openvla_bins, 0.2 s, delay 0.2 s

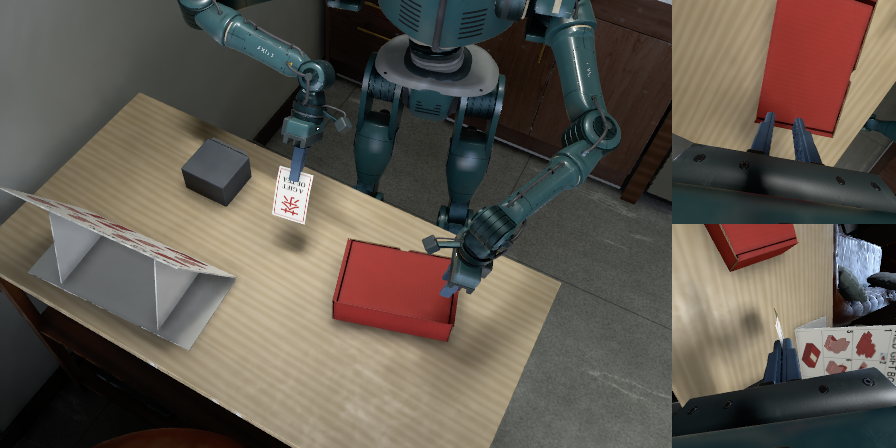R -84 -102 1429, -22 92 33, -30 26 -92, 0. L 218 117 1342, -23 53 82, 22 -79 58, 26. Base. Camera 1314, 1 -57 -82

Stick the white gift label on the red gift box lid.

156 148 117 116 121 126 0 128 128 128 128 128 128 60 128 128 128
